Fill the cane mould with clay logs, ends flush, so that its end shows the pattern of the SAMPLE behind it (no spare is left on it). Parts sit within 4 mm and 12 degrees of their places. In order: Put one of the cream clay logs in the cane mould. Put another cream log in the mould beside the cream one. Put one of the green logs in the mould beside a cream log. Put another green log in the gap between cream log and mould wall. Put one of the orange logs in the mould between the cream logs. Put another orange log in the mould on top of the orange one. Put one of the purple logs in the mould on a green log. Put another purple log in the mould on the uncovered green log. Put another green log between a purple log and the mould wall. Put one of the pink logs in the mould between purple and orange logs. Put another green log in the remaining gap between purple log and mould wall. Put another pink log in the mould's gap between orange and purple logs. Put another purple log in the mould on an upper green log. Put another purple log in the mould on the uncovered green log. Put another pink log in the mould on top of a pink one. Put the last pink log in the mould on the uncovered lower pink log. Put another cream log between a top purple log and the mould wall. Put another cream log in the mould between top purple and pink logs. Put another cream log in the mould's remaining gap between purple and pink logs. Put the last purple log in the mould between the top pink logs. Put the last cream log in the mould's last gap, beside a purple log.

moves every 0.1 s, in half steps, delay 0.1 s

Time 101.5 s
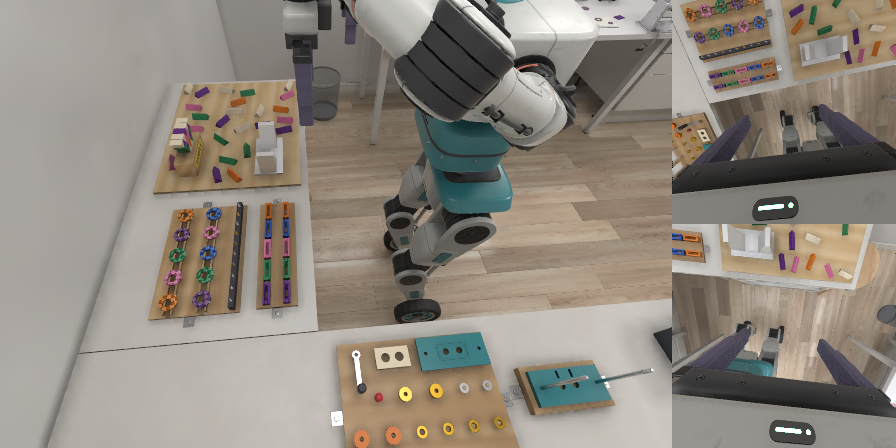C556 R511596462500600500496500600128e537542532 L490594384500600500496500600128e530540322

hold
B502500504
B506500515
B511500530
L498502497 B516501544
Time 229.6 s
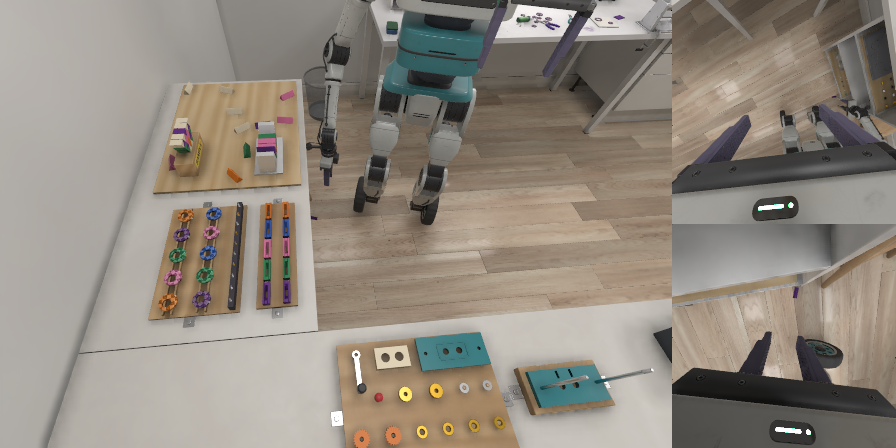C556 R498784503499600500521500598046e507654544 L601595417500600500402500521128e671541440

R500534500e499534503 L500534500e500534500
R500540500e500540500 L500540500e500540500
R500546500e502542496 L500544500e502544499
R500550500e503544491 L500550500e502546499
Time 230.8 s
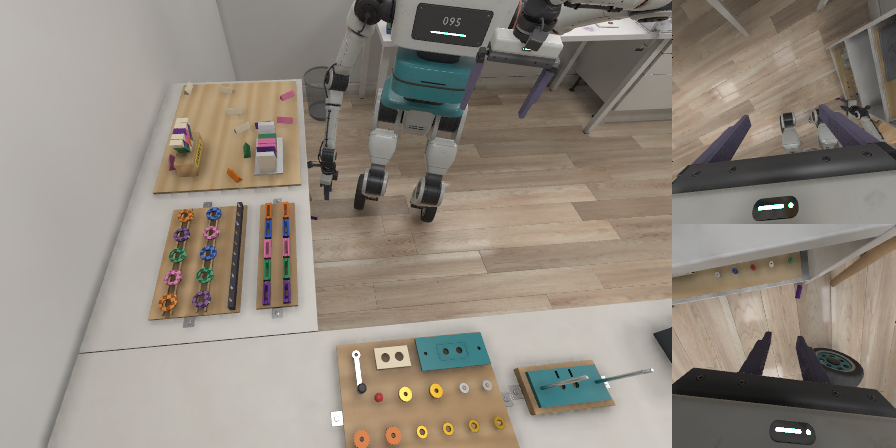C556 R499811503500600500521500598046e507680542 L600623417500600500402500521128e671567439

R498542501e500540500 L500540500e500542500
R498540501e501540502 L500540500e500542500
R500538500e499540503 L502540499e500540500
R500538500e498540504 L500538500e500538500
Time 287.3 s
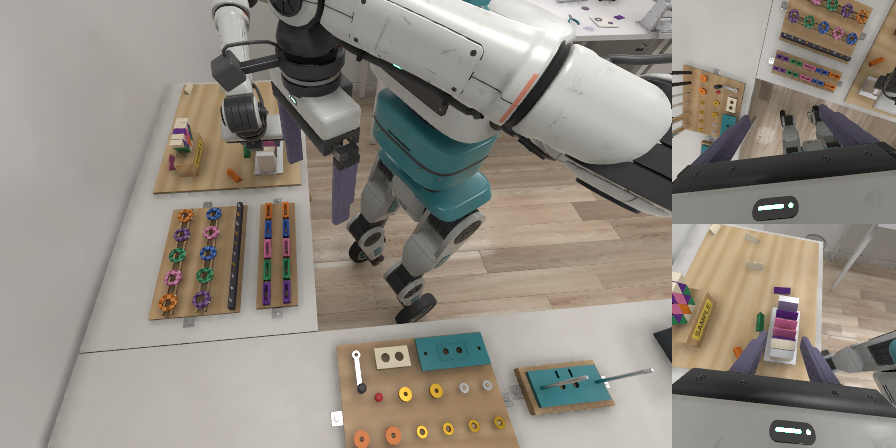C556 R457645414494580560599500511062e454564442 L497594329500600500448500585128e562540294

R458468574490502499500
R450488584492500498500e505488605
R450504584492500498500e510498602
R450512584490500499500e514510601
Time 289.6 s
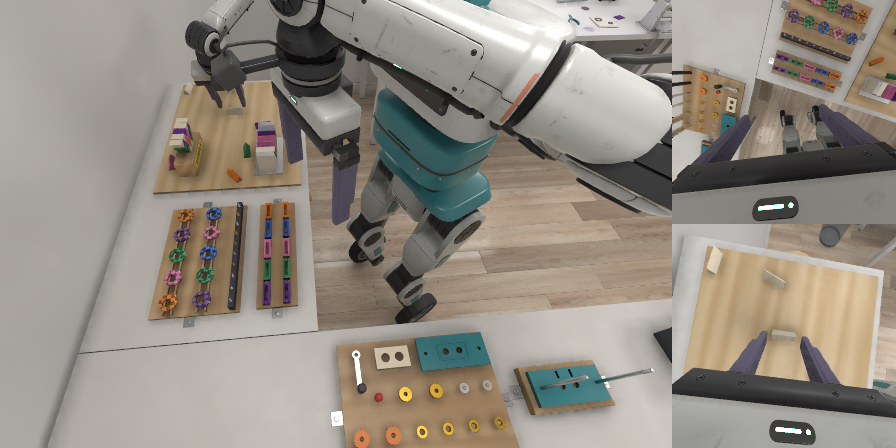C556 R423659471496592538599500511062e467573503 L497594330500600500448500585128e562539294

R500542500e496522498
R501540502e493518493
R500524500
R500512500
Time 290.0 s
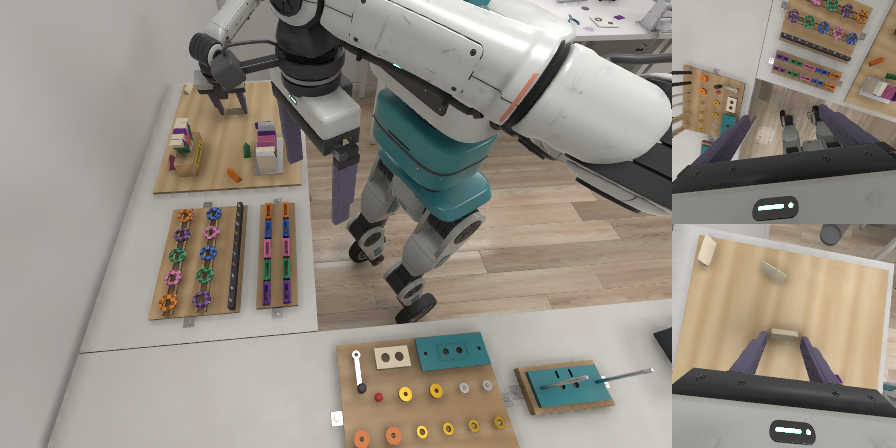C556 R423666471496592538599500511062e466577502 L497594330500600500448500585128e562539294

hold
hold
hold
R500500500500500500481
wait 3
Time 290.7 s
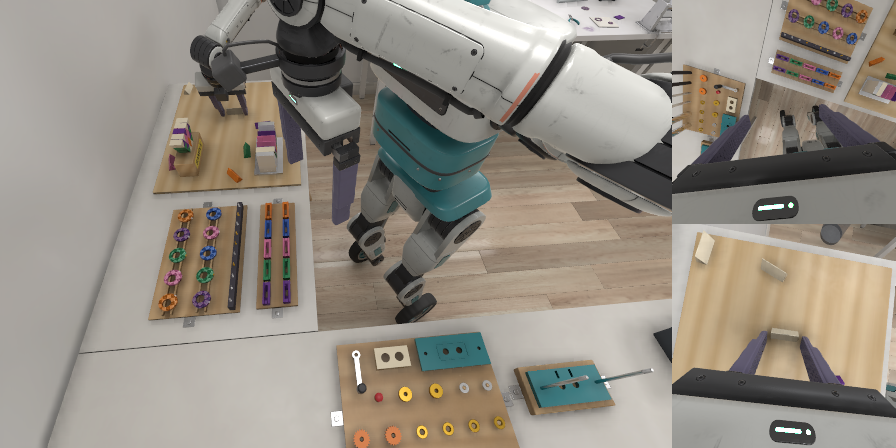C556 R422667471496592538599500511062e466577502 L497594330500600500448500585128e562539294

hold
hold
R500484500
R502458499
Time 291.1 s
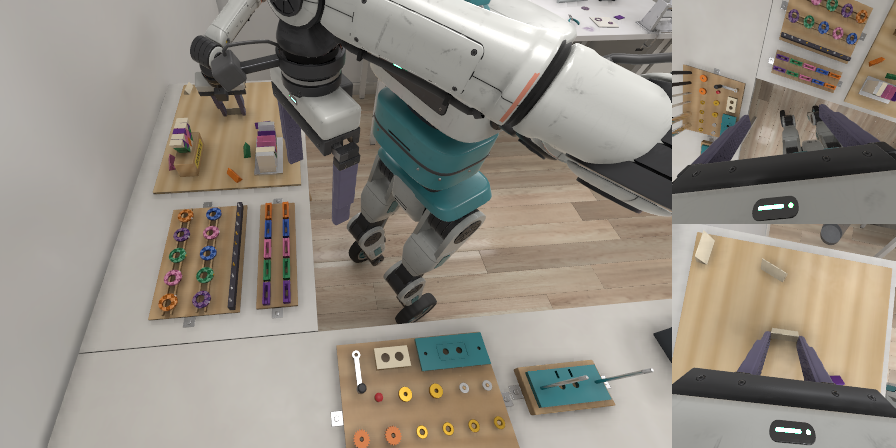C556 R423666471496592538599500511049e466577502 L497594330500600500448500585128e562539294

R506434491490500499500
R515422476477500498500
R525422462469500497500
R532430447465500494500
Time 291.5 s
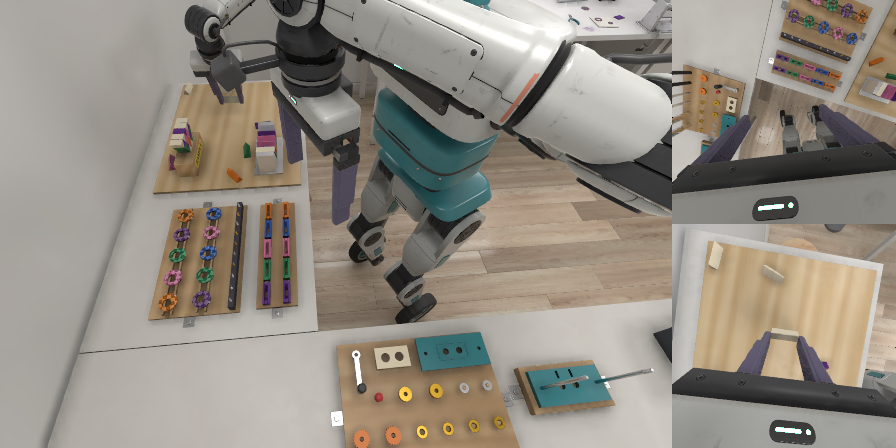C556 R425652467496596527599501511049e471576508 L497594330500600500448500585128e562539294

R537440437465502494500
R543450431463500495500
R546460429463500495500
R547466426463500495500
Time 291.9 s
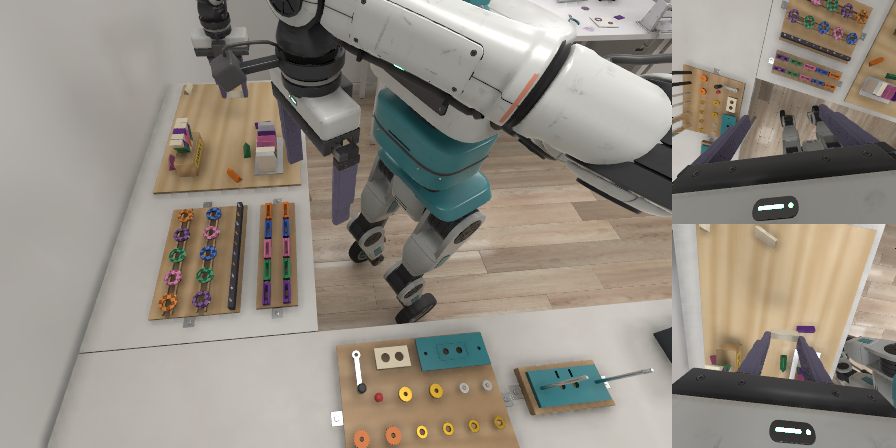C556 R434639453499600500599501511049e477577514 L497594329500600500448500585128e562539294

R546472421463500495500
R548480420462500494500
R550490419461500495500
R550498419462500497500
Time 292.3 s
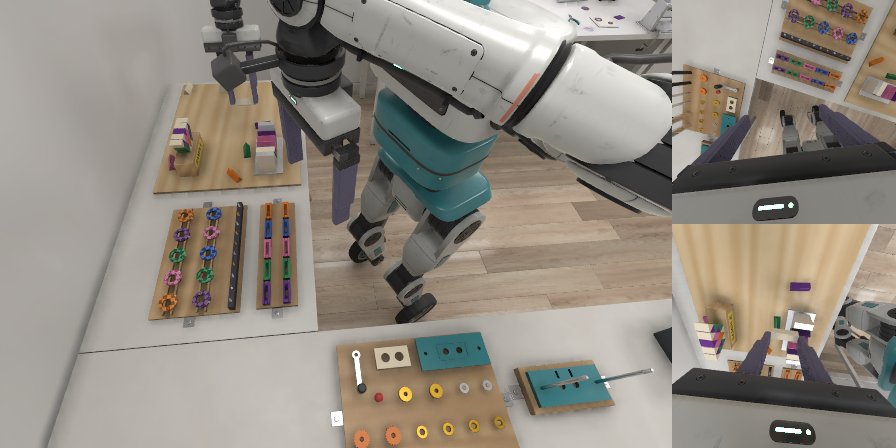C556 R444633436503596472599500510049e481578517 L497594329500600500448500585128e562539294

R549514422462500497500
R545534427462500497500
R535548444466500496500
R521556467476500497500e518514509
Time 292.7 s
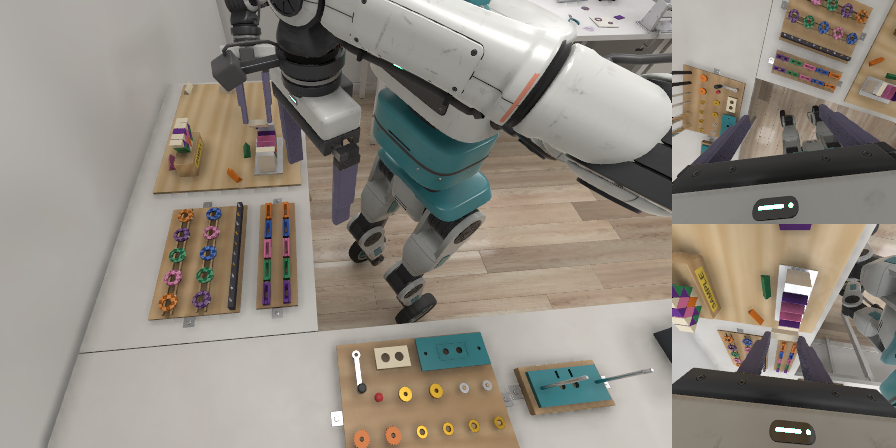C556 R455638419505585447599500510049e486581521 L497594330500600500448500585128e562539294

R509548484487502499500e512512504
R504524495
R500504500498500501500
hold
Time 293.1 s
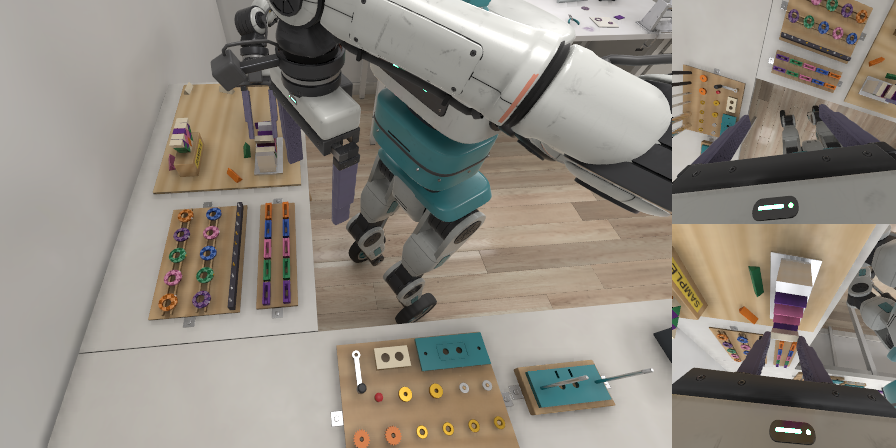C556 R457645416506579440600500510049e489583523 L497594330500600500448500585128e562540294

hold
R500516500
R501528502
R501526502
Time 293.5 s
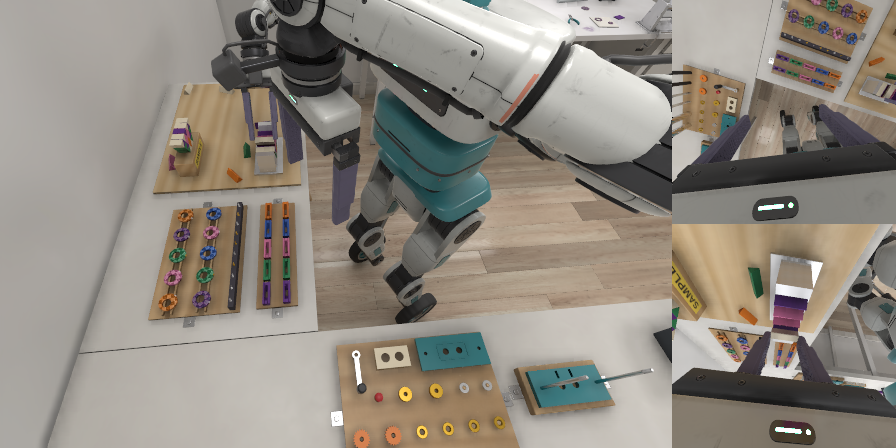C556 R457648416506579439600500510049e489583523 L497594330500600500448500585128e562540294

R498516501
R498508501
hold
hold
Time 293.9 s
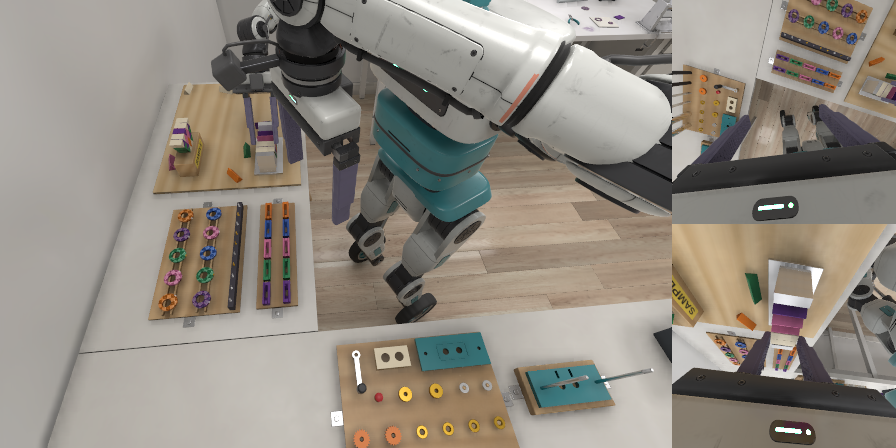C556 R457651417506579439600500510049e488583522 L497594330500600500448500585128e562540294

R500500500500500500513
hold
hold
hold
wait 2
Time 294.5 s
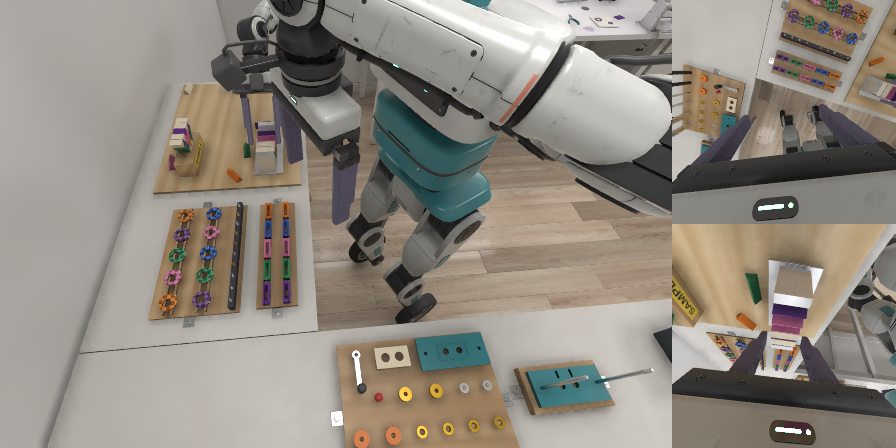C556 R457651417506579439600500510062e488583522 L497594330500600500448500585128e562540294

R500496500
R498474501502500499500
R494452509504500499500
R479452538513504501500
R462464569523508502500
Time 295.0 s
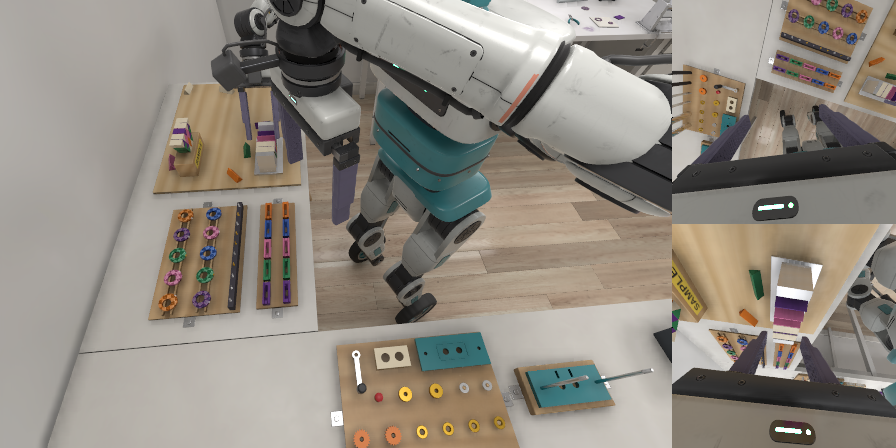C556 R456645417506580441600500510062e489583523 L497594330500600500448500585128e562540294

R454484586529512500500
R450498591533512500500
R449508589536512500500
R449512589536512500500
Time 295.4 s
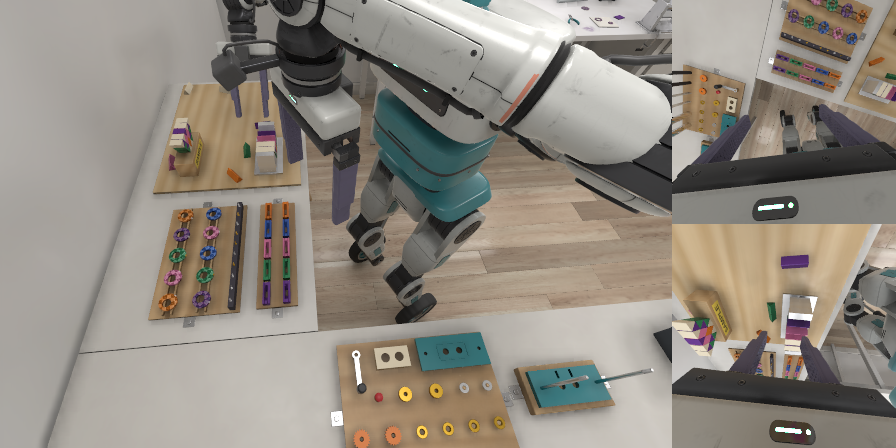C556 R447640435501591458600500502062e490583524 L497594330500600500448500585128e562540294

R450516591535512498500
R450520591534512497500
R449522589534512497500
R450522588535512498500
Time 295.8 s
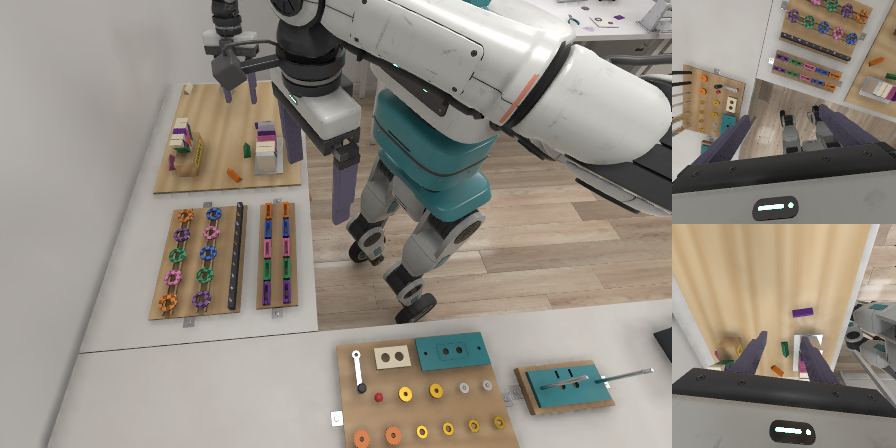C556 R435644454499598482600499492062e487582521 L497594330500600500448500585128e562540294

R450524588534512497500
R451526590536512496500e467486476
R451526590536512496500e464482471 Le502494499
R450528588534512494500e463484467
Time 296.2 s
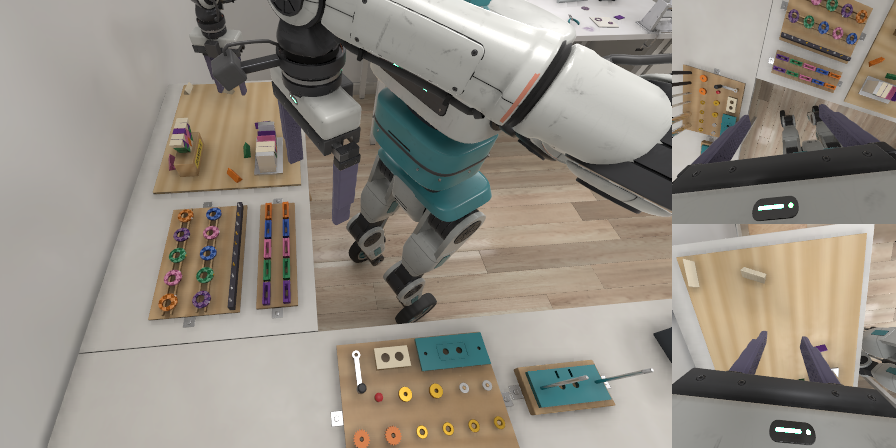C556 R424649474502600507599499483062e480580517 L497594330500600500448500585128e562539294

R449528586534512494500
R453530584532512493500
R460532570523508495500
R469528551513504498500
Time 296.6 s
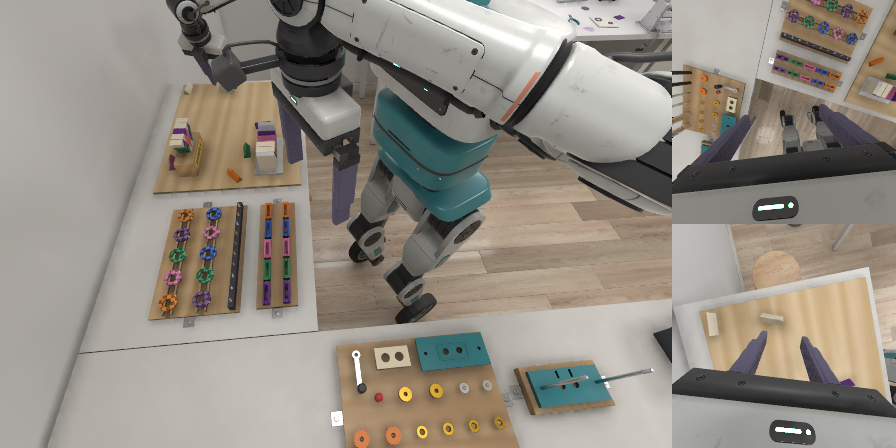C556 R413655493510595531596499473062e471577509 L497594329500600500448500585128e562539294

R484516527507502500500
R496506508
hold
hold
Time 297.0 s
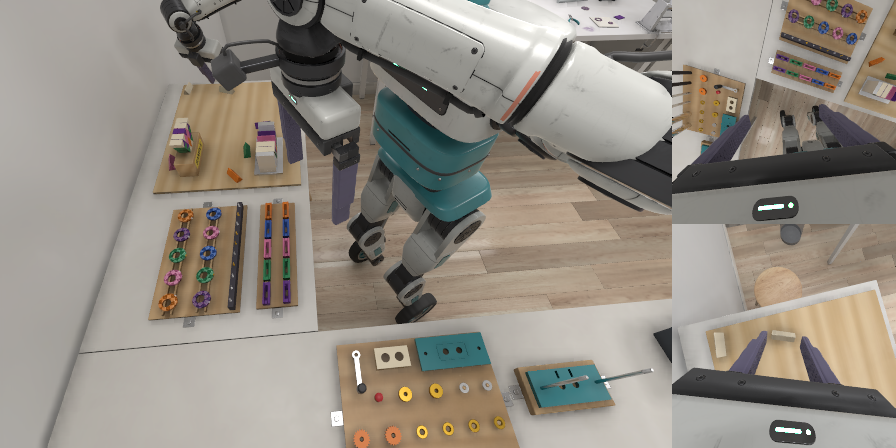C556 R409659500512592537596499471062e468578505 L497594330500600500448500585128e562539294

R500522500
R500542500
R500540500
R500526500
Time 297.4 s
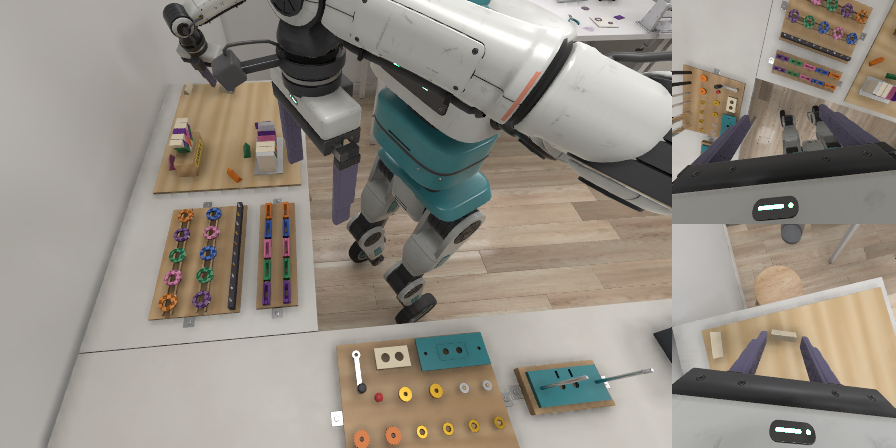C556 R410663500512592537596500471062e467579504 L497594330500600500448500585128e562539294

R500512500
hold
hold
R500500500498500501481
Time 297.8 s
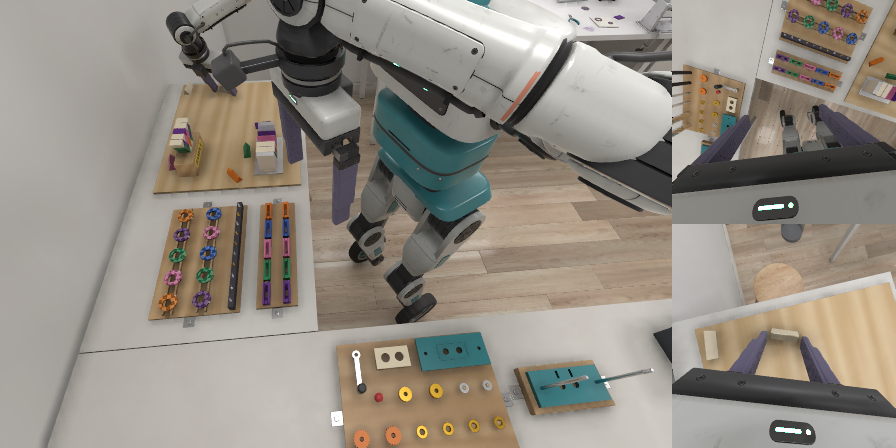C556 R409667500512592537596500471062e467580503 L497594330500600500448500585128e562539294

hold
hold
hold
hold
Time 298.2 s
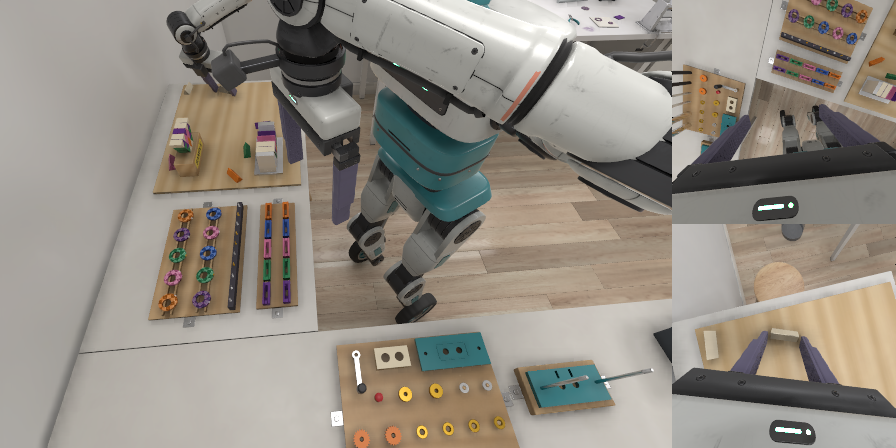C556 R409667500511593536596500471050e467580504 L497594330500600500448500585128e562539294

hold
R500496500
R500472500
R502444496498498501500
R511422483488494503500
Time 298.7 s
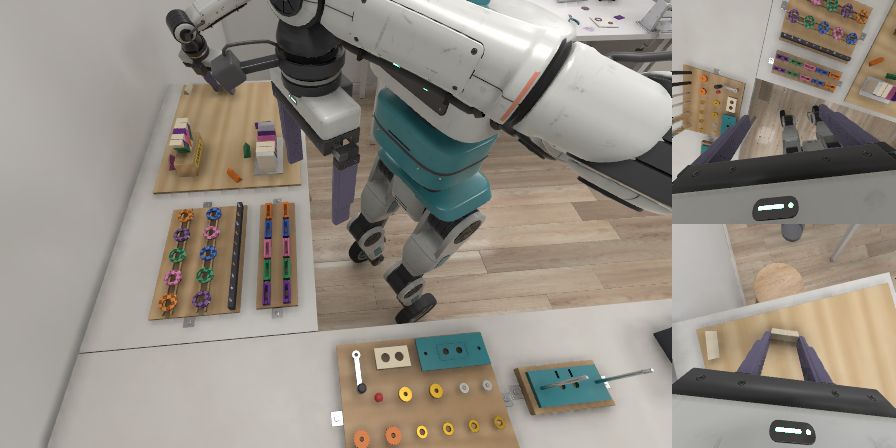C556 R409664500511592536596500471049e468579504 L497594330500600500448500585128e562539294

R521412470477490505500
R533420449469490508500
R542434434467488508500
R549448422467486505500
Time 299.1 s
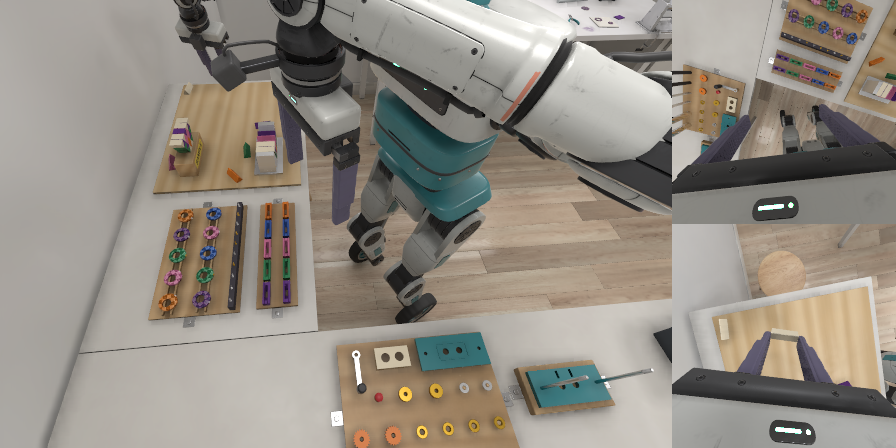C556 R414647493504597522597501477050e477578514 L497594330500600500448500585128e562539294

R554460414466486503500
R556470410465488502500
R557478409463488503500
R557486409463486503500e534524518 Le498500501
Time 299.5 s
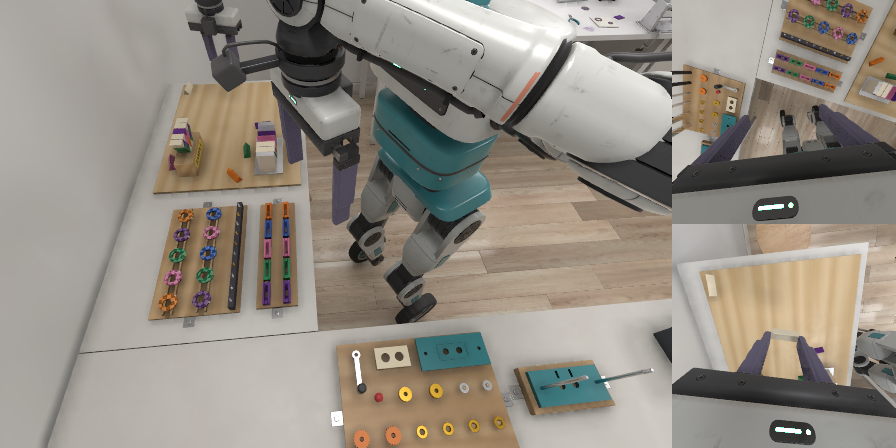C556 R425637475499600498599501487050e486581521 L497594330500600500448500585128e562539294

R558492406462486501500
R557496405464488500500
R558502406464488500500
R558506406463486498500
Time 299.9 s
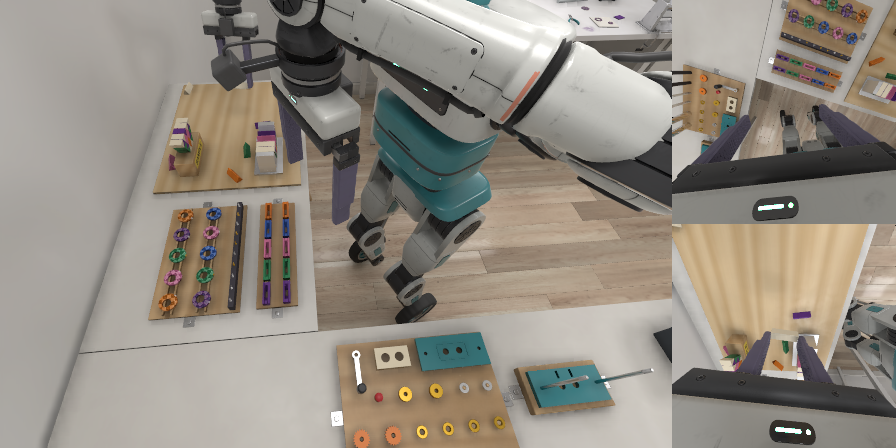C556 R438635456498596471600501497050e493586525 L497594330500600500448500585128e562539294

R559512408463486495500e523518509
R557522409465488497500e522518507
R552530415467488498500e516512506
R536542442479492497500
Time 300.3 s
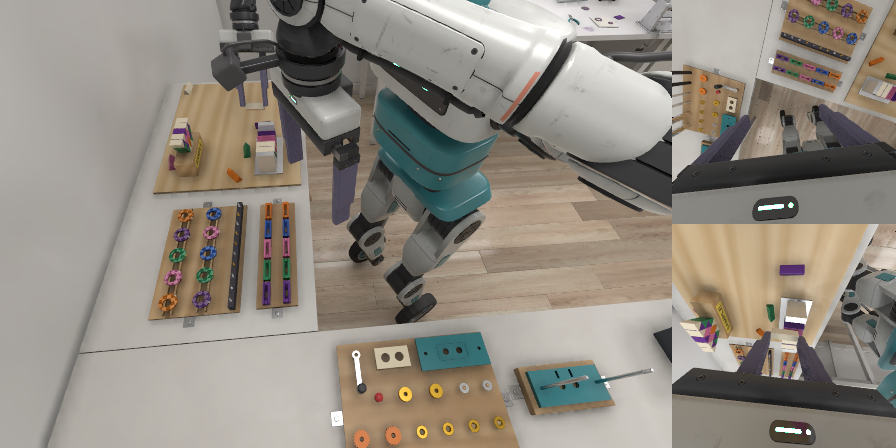C556 R450637436503585447600501507050e498589527 L497594330500600500448500585128e562539294

R519550471
R508536490497500499500
hold
hold
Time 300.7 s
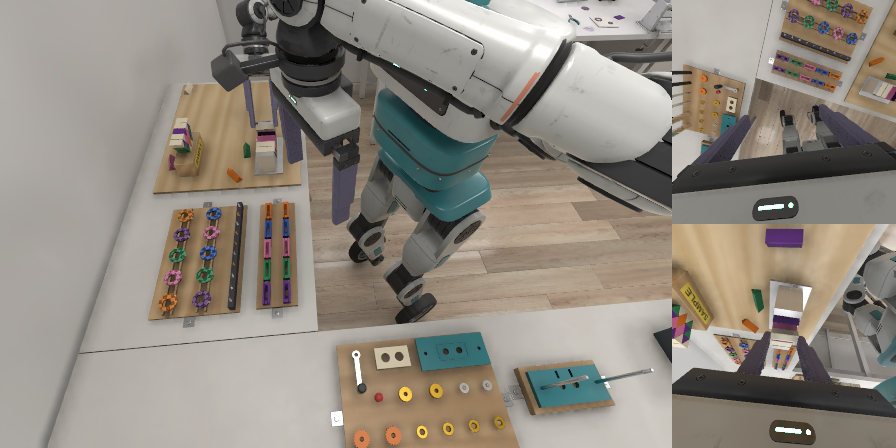C556 R456646427506579440599500510049e498589527 L497594329500600500448500585128e562539294

hold
hold
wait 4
R500514500
R499528498
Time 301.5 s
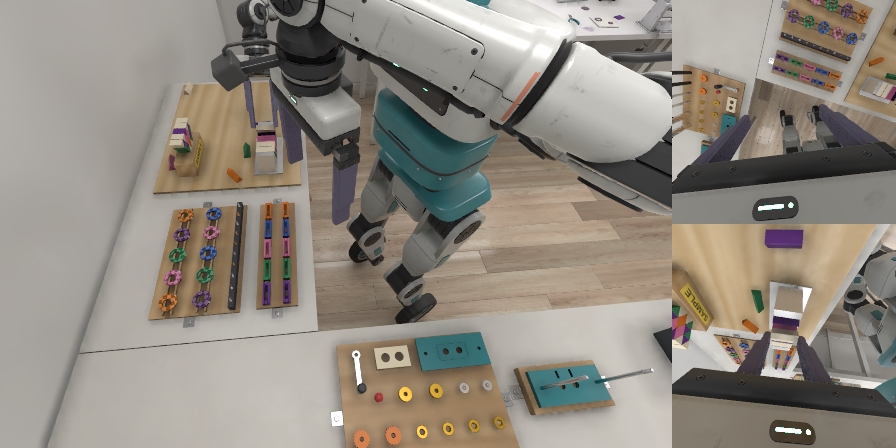C556 R456646428506579440599500510049e499589527 L497594330500600500448500585128e562539294

R497526499
R498516501
hold
R500502500
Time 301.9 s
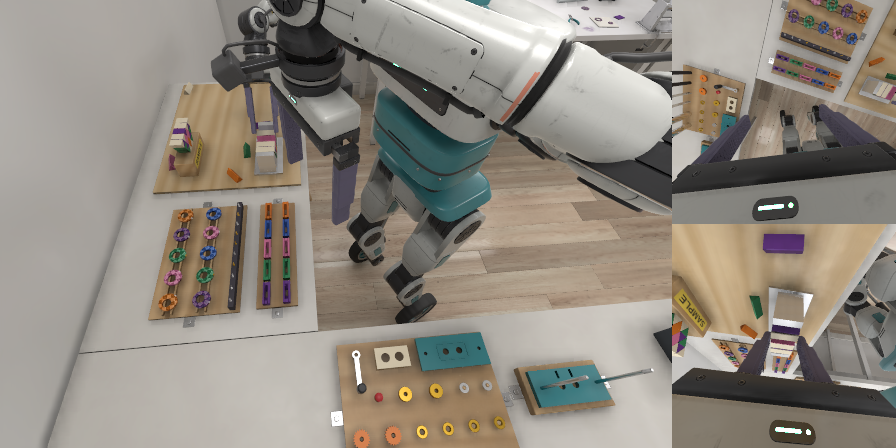C556 R456651428506579439599500510049e498588527 L497594330500600500448500585128e562539294

hold
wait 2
R500500500500500500513
hold
hold
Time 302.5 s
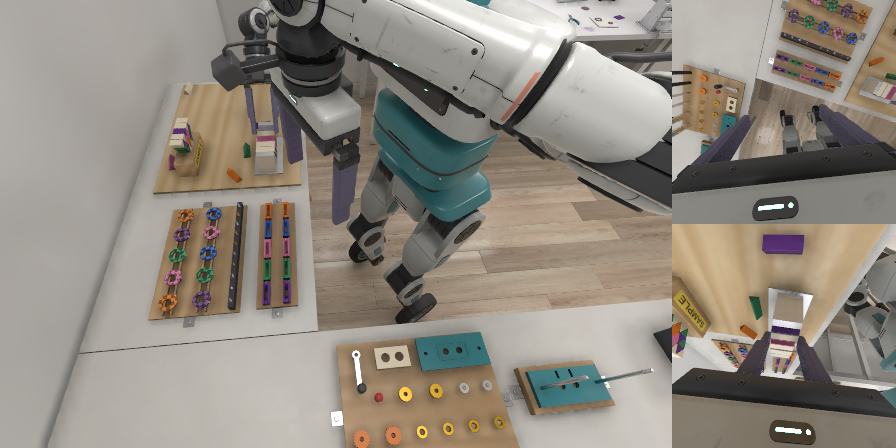C556 R456651428506579439599500510052e498588527 L497594330500600500448500585128e562539294

hold
R500488500
R499466503
R495458522504498499500
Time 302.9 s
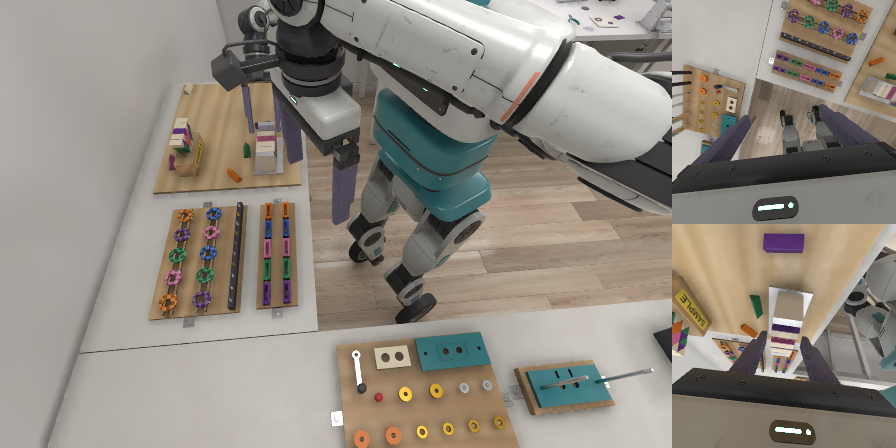C556 R456649428506579440599500510062e498588527 L497594330500600500448500585128e562539294

R484470556513494501500e512512504
R478494582518490502500e511512502
R476518590520490501500e512508504
R476538588520490501500
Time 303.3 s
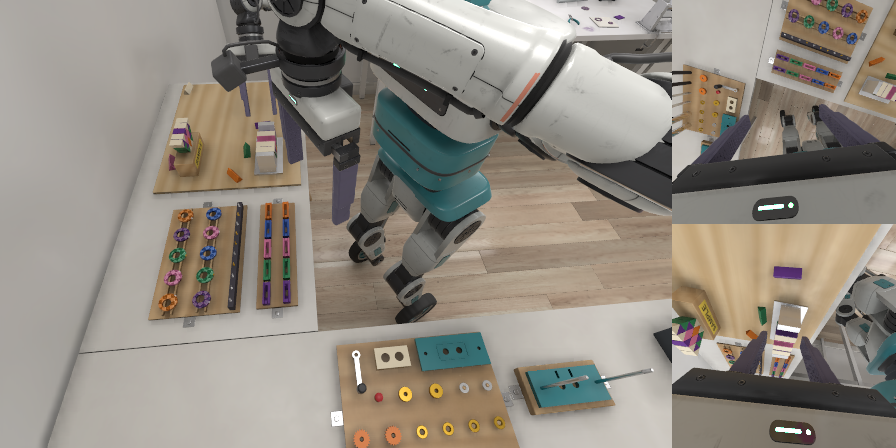C556 R452644441508585448599500515062e501590528 L497594330500600500448500585128e562539294

R478550582519488504500
R480554568518490505500
R489552545514494503500
R494540523510496501500
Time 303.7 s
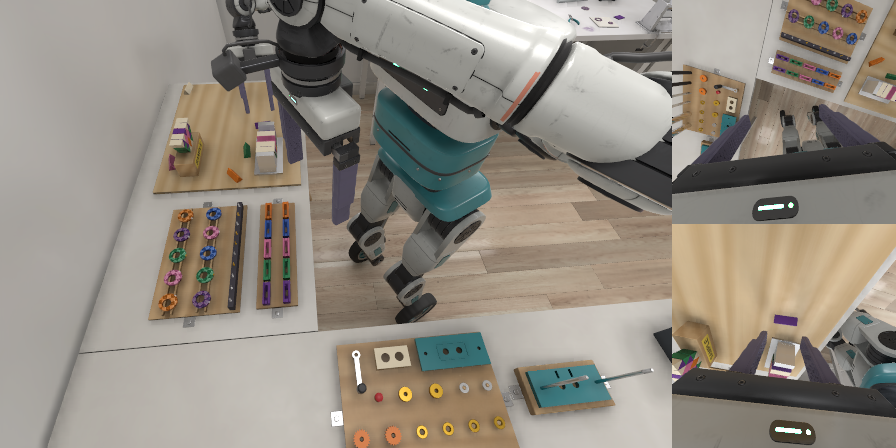C556 R447655457509591460597500522062e502590528 L497594330500600500448500585128e562539294

hold
hold
hold
hold
hold
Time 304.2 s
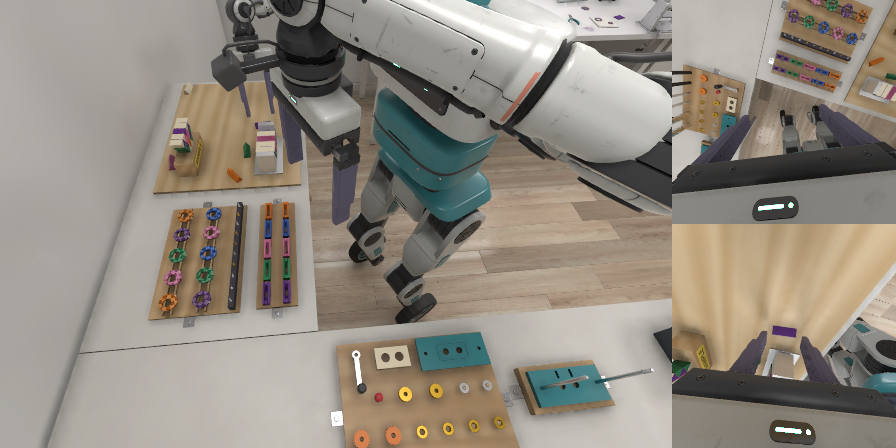C556 R447659459509592463597500524062e501589528 L497594330500600500448500585128e562539294

R500522500
R500542500
R500540500
R500526500e500504500
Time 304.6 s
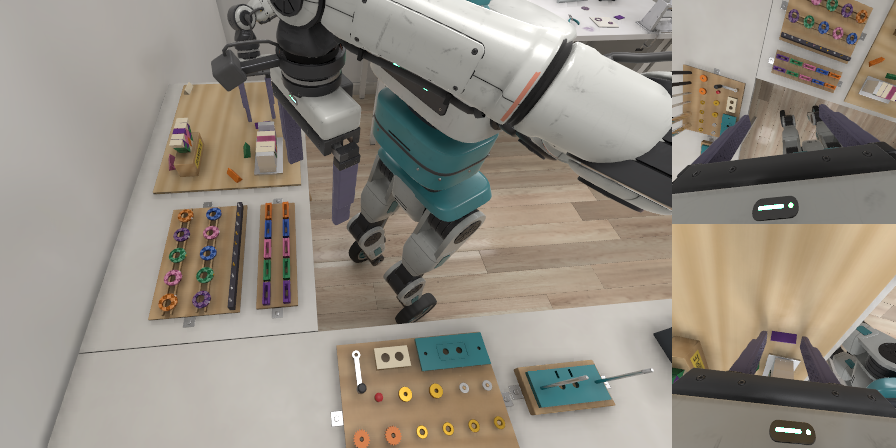C556 R447665459510592463597499524062e500588528 L497594330500600500448500585128e562539294

R500512500
hold
hold
R500500500500500500481
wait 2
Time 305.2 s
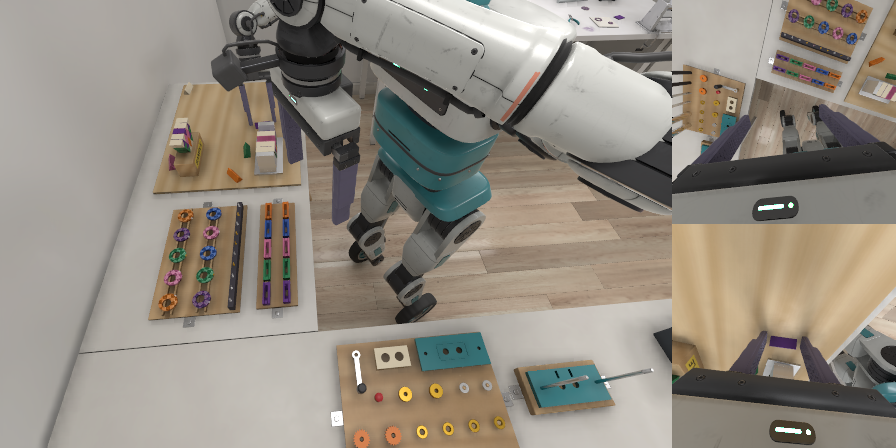C556 R447667459509592463597500524062e500589528 L497594330500600500448500585128e562539294

hold
hold
hold
R500494500
R500472500501502502500
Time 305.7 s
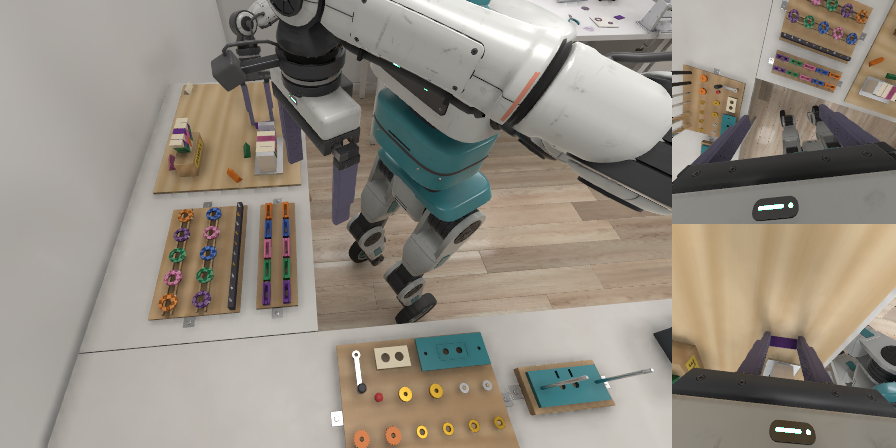C556 R447667459509592463597500524049e500589528 L497594330500600500448500585128e562539294

R501450497504502502500
R501440494517502503500
R502438489529502505500
R506442479535504506500
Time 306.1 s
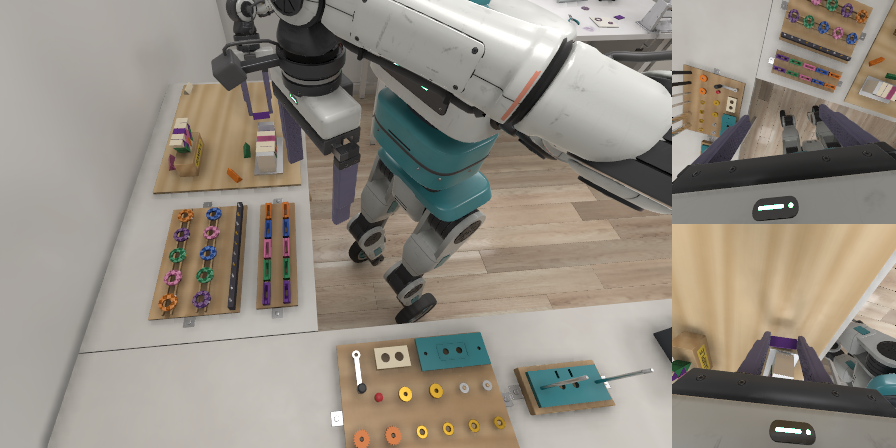C556 R447656458506595471598500522049e500588528 L497594330500600500448500585128e562539294

R507446471534504508500
R508452466534504508500
R510456460535506506500
R511462455534506504500
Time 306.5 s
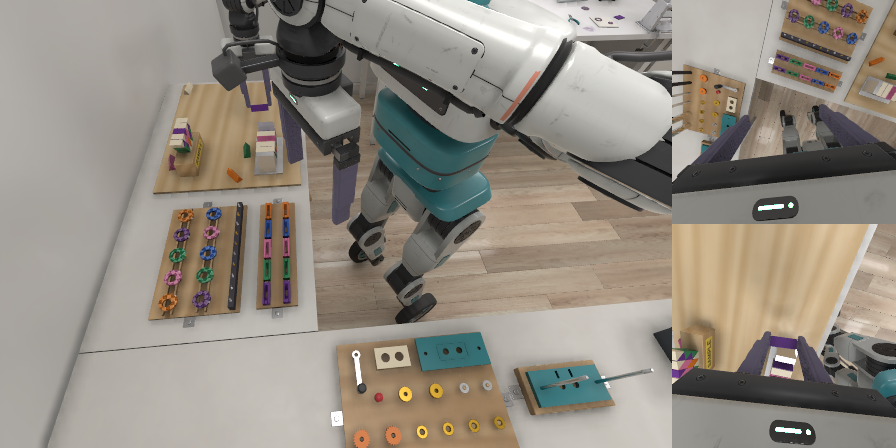C556 R449644452500600498598501519049e487582521 L497594330500600500448500585128e562539294

R513468451534504504500e410440411
R513476448535504506500
R514480445535506506500
R516492444534506504500
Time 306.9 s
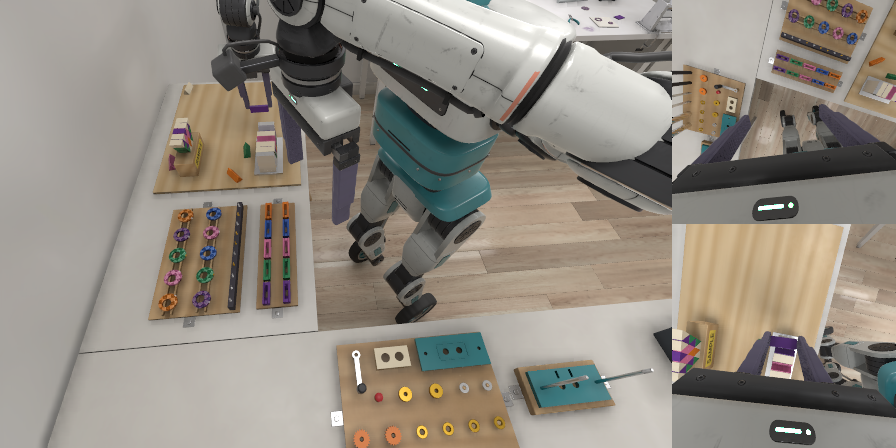C556 R452638441496597525599501515049e467569502 L497594330500600500448500585128e562539295

R515500442534504504500
R514514445533504502500e460476361
R513528451531504503500e476480362
R508538466527502504500e488496383
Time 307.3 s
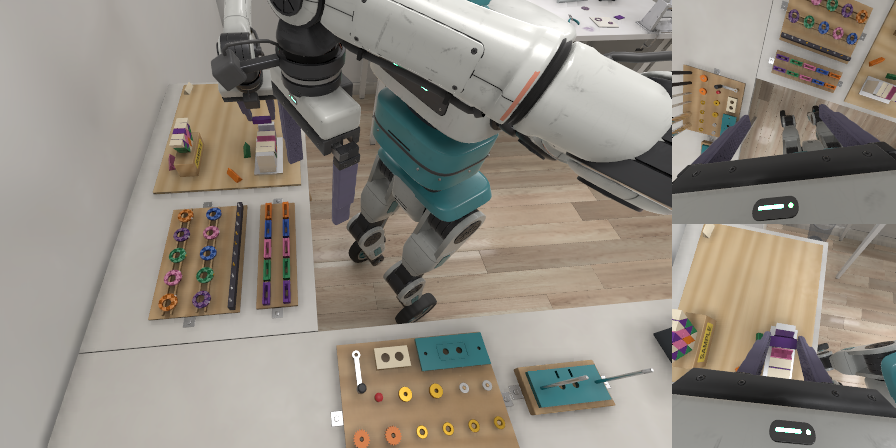C556 R455639428495587549599500511049e455562472 L497594330500600500448500585128e562539295

R504542481521502503500
R502528492511502502500
R501510497
hold
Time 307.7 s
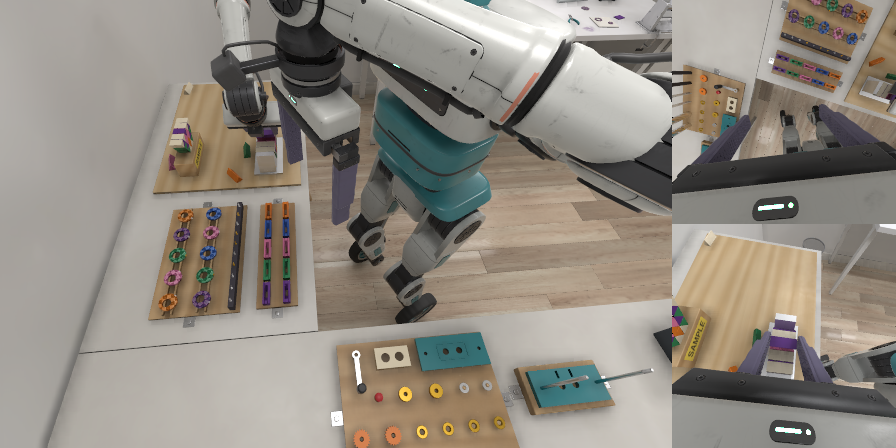C556 R456646425494579561600500510049e453563452 L497594329500600500448500585128e562539294

hold
R500512500
R500524500
R500524500
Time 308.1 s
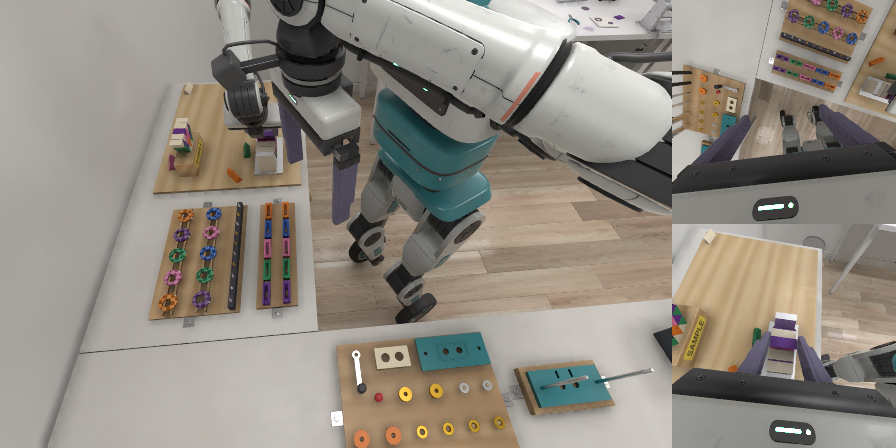C556 R456648425494579561600501510049e453564452 L497594330500600500448500585128e562539294

R500518500
hold
hold
hold
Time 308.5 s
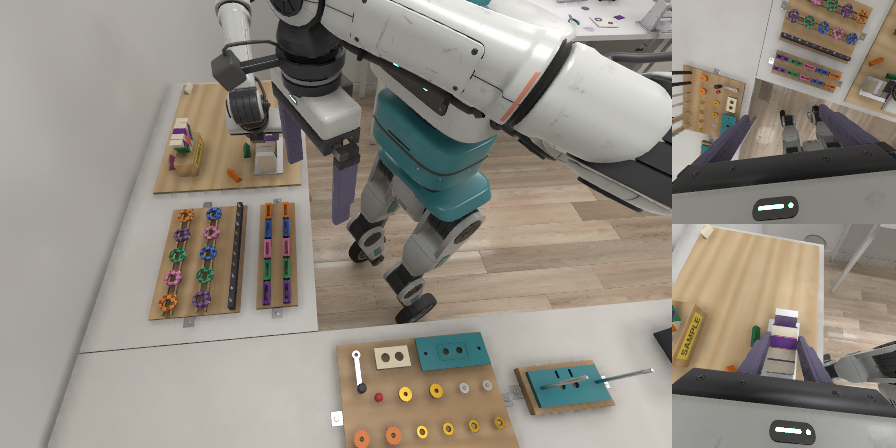C556 R456651425494579561600501510049e452566451 L497594330500600500448500585128e562539294

R500500500499500498513
hold
R500500500500500500500
hold
hold
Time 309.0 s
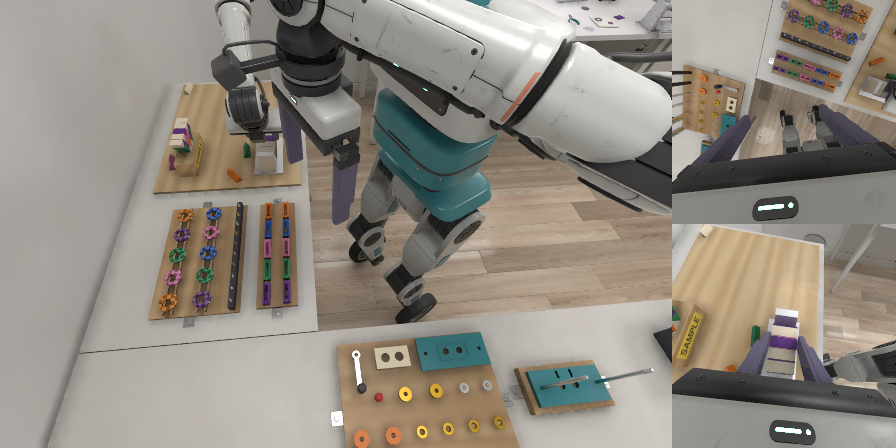C556 R456651425494580560600500510056e452566452 L497594330500600500448500585128e562539294

hold
R498486501
R497460502
R487444513496508501500
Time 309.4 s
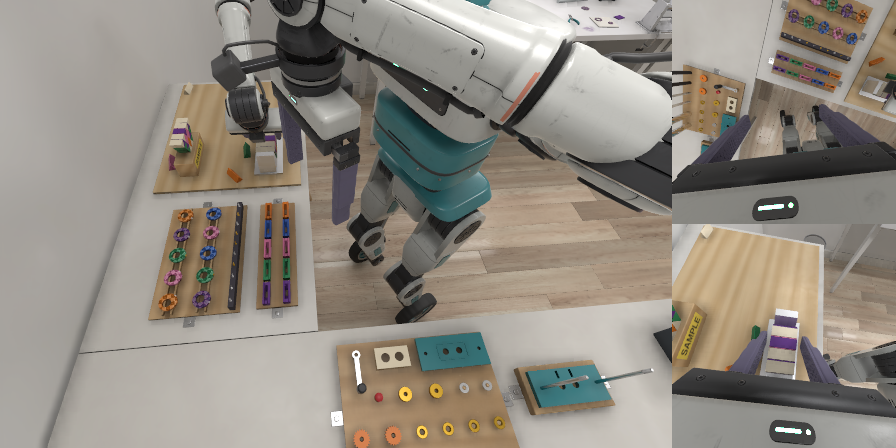C556 R456650425494580560600500510062e452565452 L497594330500600500448500585128e562539294

R471446532490520499500
R456460546484528498500
R449476550483532499500
R449490553482532502500
